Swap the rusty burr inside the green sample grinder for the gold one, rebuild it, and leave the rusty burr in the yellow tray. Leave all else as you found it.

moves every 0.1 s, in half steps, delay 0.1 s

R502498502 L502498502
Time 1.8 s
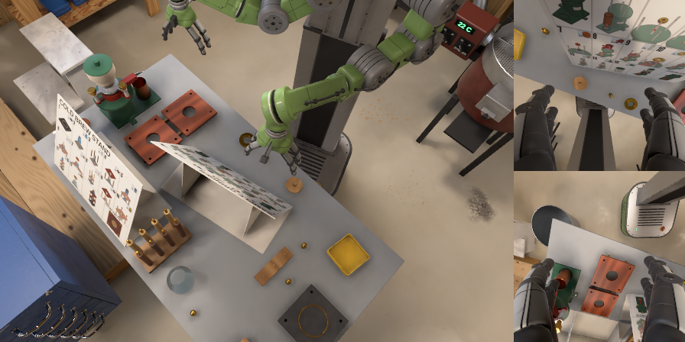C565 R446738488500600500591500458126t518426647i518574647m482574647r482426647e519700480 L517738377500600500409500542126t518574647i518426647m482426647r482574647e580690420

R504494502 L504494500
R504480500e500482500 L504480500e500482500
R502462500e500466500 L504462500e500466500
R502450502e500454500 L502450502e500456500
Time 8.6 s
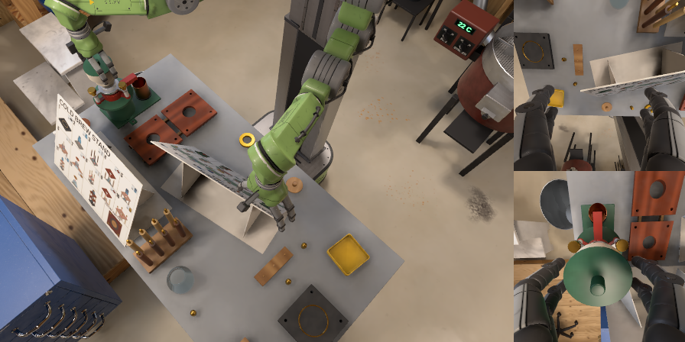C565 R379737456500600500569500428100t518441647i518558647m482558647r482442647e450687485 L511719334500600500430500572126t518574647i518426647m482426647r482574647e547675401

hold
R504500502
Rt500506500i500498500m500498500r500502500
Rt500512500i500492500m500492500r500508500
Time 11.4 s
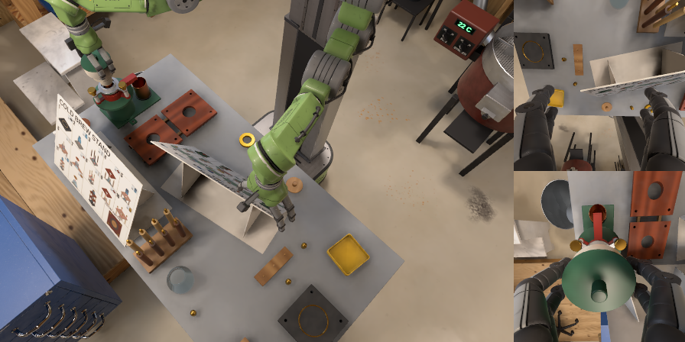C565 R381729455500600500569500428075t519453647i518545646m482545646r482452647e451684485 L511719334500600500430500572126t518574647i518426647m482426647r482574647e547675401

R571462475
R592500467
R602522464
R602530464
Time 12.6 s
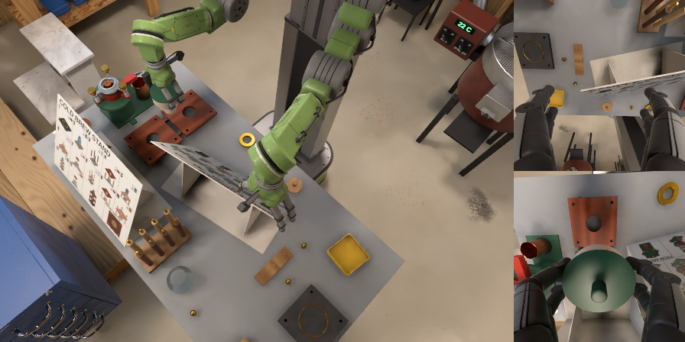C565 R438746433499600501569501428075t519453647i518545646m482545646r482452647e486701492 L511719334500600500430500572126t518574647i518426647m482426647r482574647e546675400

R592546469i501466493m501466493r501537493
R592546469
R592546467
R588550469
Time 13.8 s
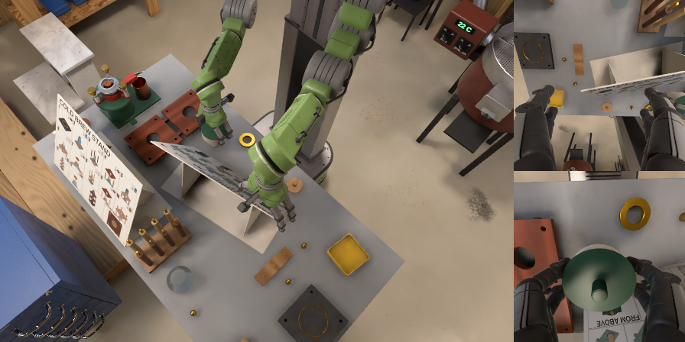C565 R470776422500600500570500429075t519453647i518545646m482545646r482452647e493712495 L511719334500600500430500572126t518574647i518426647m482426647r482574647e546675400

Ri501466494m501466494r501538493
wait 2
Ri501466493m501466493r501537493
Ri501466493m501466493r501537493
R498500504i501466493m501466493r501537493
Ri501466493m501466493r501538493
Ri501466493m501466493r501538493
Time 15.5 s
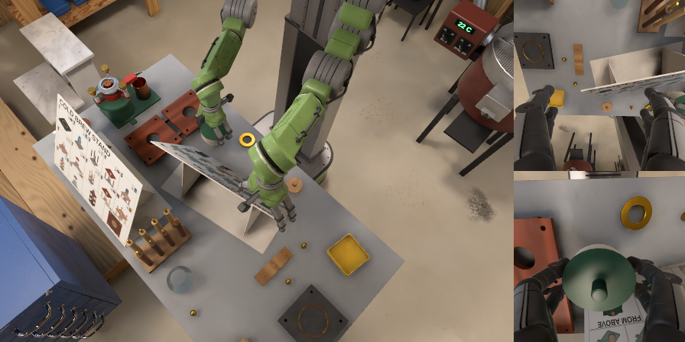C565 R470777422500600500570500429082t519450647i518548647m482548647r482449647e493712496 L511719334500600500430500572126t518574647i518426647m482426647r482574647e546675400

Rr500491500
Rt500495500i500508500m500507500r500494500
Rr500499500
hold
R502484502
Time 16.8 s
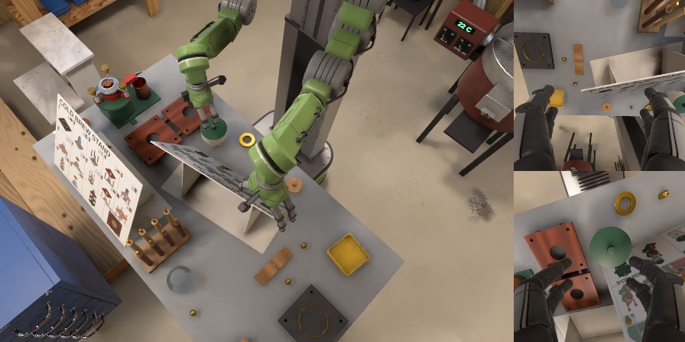C565 R460753426500600500544500410079t519454647i518550647m482548647r482451647e491707494 L511719334500600500430500572126t518574647i518426647m482426647r482574647e546675400

R395480544500594500500t500503500i500489500m500489500r500511500e473492485
R397480544502594500500t500505500i500489500m500488500r500511500e466492482
R397480544502594502500t500507500i500488500m500488500r500512500
R397480542502592502500t500510500i500488500m500488500r500512500
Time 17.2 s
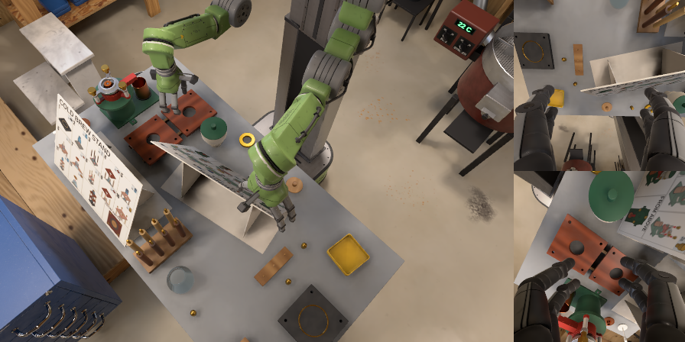C565 R438748434501600500477500403063t518458647i518537647m482536647r482463647e485705492 L511719334500600500430500572126t518574647i518426647m482426647r482574647e546675400

R397480542502592502500t500512500i500487500m500487500r500513500
R397478542502592502500t500512500i500489500m500494500r500512500
R399480544500592502500t500513500i500494500m500494500r500506500
R401480542500590502500t500503499i500496499m500496499r500503499
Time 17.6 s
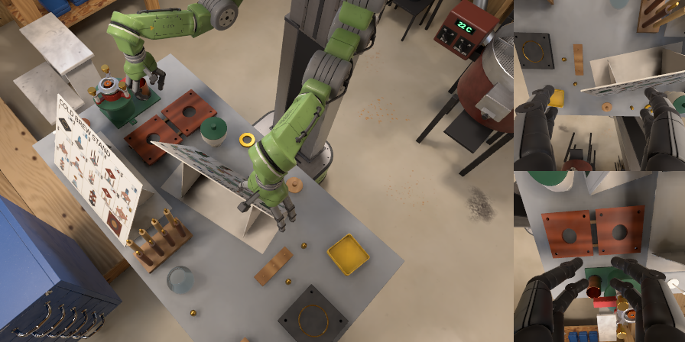C565 R415744443501600500420501440036t518471647i518523647m482523647r482477647e474704487 L511719334500600500430500572126t518574647i518426647m482426647r482574647e547675400

R405480541502586502500t500508497i500487496m500486496r500512496
R424490532502570502500t500504500i500498500m500498500r500502500
R452506521500546502500t500509498i500490497m500491497r500510497
R477516512500524502500t500515495i500483492m500483492r500518492
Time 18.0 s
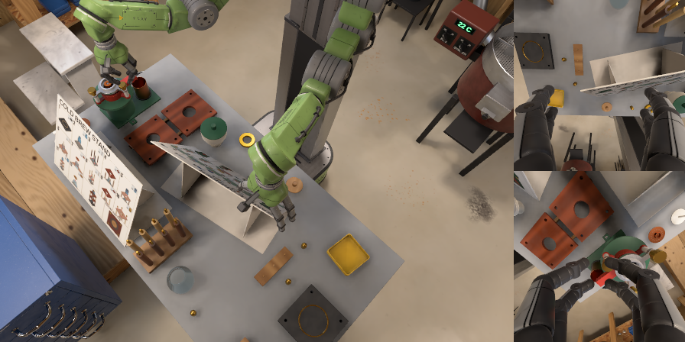C565 R396741451501600500400501497018t518480645i518514645m482514645r482486645e461702485 L511719334500600500430500572126t518574647i518426647m482426647r482574647e547675401

R493516505t500500501i500502500m500502500r500498500
R502512500t500495502i500509503m500509503r500491503
hold
hold
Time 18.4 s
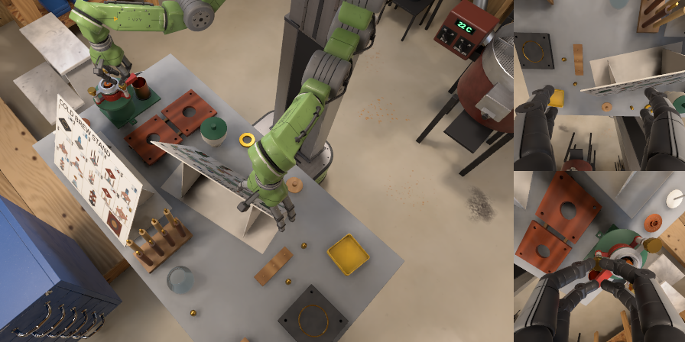C565 R392745452500600500400500508015t518483646i518514645m482515645r482485645e459703485 L511719334500600500430500572126t518574647i518426647m482426647r482574647e547675401

hold
hold
hold
R502498502
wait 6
R504512500i500499500m500499500r500501500
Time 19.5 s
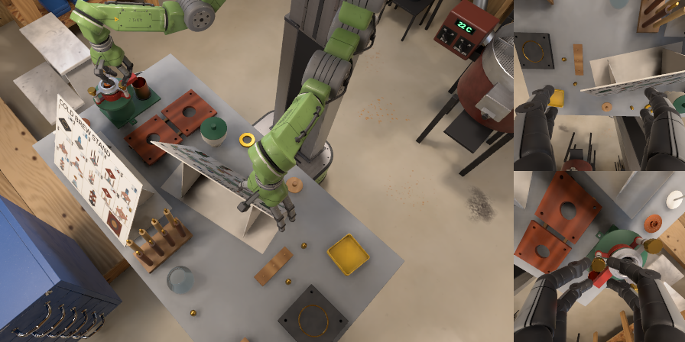C565 R392745452500600500400500508021t518481646i518518646m482519646r482482646e459703485 L511719334500600500430500572126t518574647i518426647m482426647r482574647e547675401

R504526498t500501500i500500501r500500501
R504530498i500500501r500500501
R502526500i500501500r500499500
R502520502i500500499r500500499
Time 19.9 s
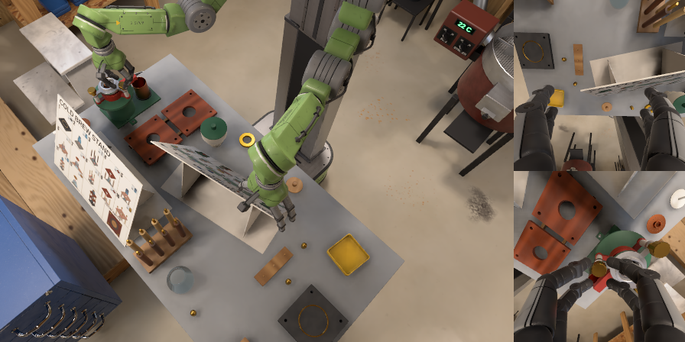C565 R393750452500600500400500508020t518482646i518518647m482518646r482481647e460705485 L511719334500600500430500572126t518574647i518426647m482426647r482574647e547675401

R502514502m500501500
R502506502
hold
hold
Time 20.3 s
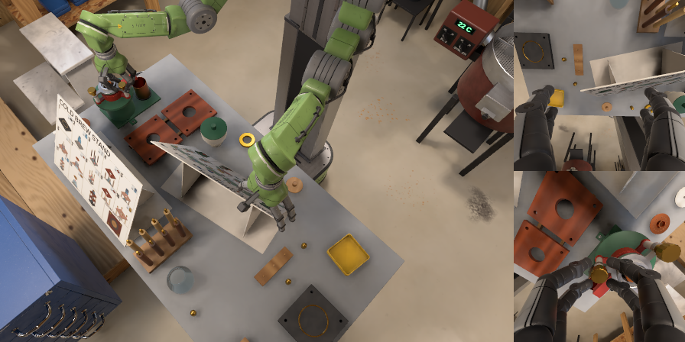C565 R393753452500600500400500508020t518482646i518518646m482518646r482482646e460706486 L511719334500600500430500572126t518574647i518426647m482426647r482574647e547675401

Rt500502500i500498500m500498500r500502500
Rt500504500i500496500m500496500r500504500
Rt500504500
Rt500504500i500496500m500496500r500504500
Rt500504500i500496500m500496500r500504500
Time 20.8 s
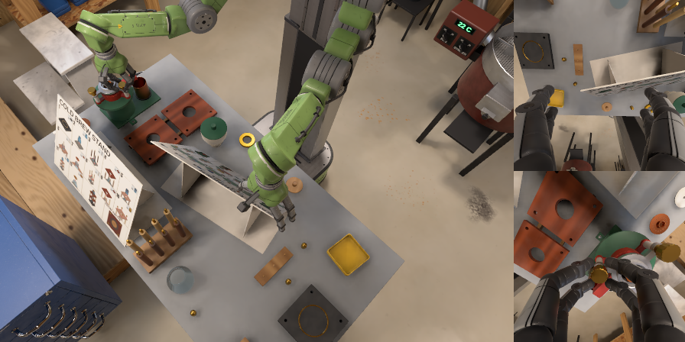C565 R393753452500600500400500508012t518486646i518515646m482515646r482485646e460706486 L511719334500600500430500572126t518574647i518426647m482426647r482574647e547675401

Rt500504500i500496500m500496500r500504500
Rt500504500i500496500m500496500r500504500
Rt500504500i500496500m500496500r500504500
Rt500504500i500496500m500496500r500504500
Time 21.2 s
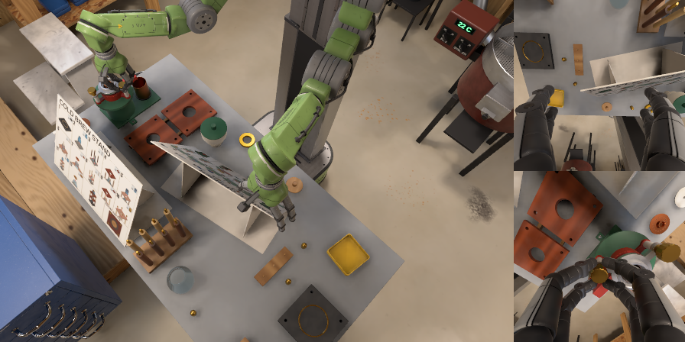C565 R393753452500600500400500508003t518491646i518510646m482511646r482490646e460706486 L511719334500600500430500572126t518574647i518426647m482426647r482574647e547675401

Rt500504500i500496500m500495500r500504500
Rt500504500i500496500m500495500r500504500
Rt500501500i500498500m500497500r500501500
Rt500512494i500482491m500483491r500518491
Rt500523487i500468480m500468480r500532480
Rt500529481i500461471m500461471r500539471
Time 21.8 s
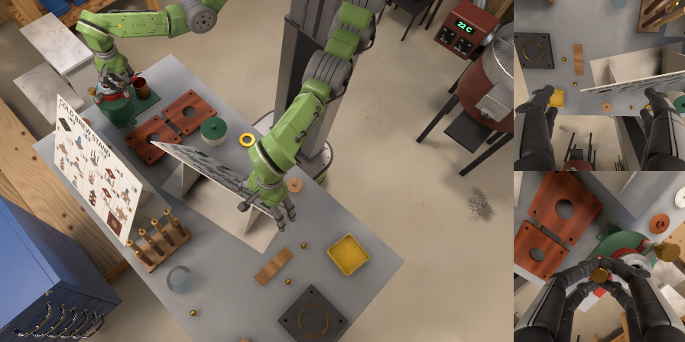C565 R393753452500600500400500508000t518495646i518506646m482506646r482494646e460706486 L511719334500600500430500572126t518574647i518426647m482426647r482574647e547675400

R502498500500492500500m500463472r500537473
R502498500500452500500t500527482
R502498500500408500500
R502498500500384500500t500528480i500460469m500462470r500538470
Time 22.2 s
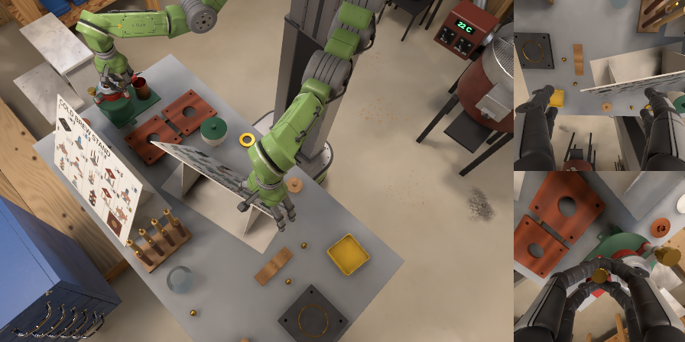C565 R393753452500600500401500484000t519496646i518506646m482505645r482495645e460705486 L511719334500600500430500572126t518574647i518426647m482426647r482574647e547675400

R502498500500380500500t500531477i500457464m500458465r500542465
R502498500500380500500t499534473i500454458m500455459r500545459
R502498500500380500500t499535472i500452455m500454456r500546456
R502498500500380500500
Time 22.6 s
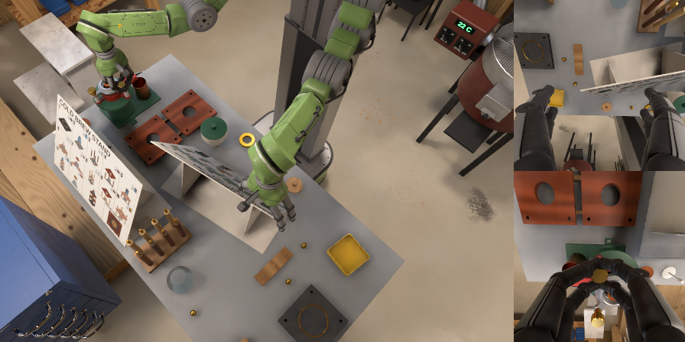C565 R393753452500600500450500413000t519497645i518506646m482504645r482495645e461704486 L511719334500600500430500572126t518574647i518426647m482426647r482574647e547675400

R502498500500380500500
R502498500500380500500
R502498500500382500500
R502498500500382500500
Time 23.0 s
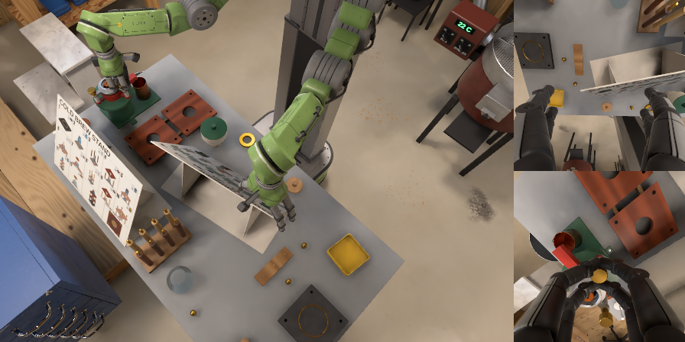C565 R393753452500600500536500407000t519497645i518506646m482504645r482495645e461702486 L511719334500600500430500572126t518574647i518426647m482426647r482574647e547675400

R502498502500380500500
R500498502500380500500r500546457
R502500500500380500500
R502498500500380500500
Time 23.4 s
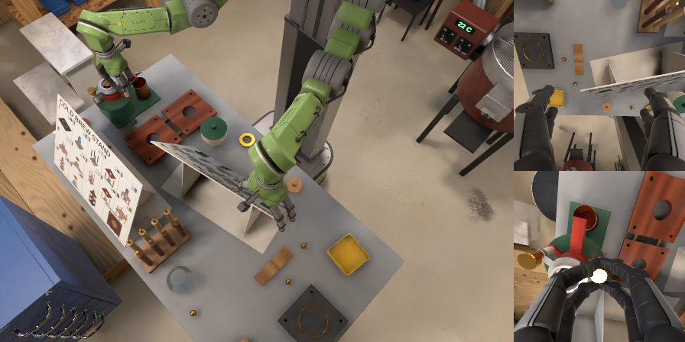C565 R393753452500600500595500468000t519497645i518506646m482504645r482495645e461700486 L511719334500600500430500572126t518574647i518426647m482426647r482574647e547675400

R500498500500380500500
R500500500500380500500
R502500500500380502500
R502498500500382502500
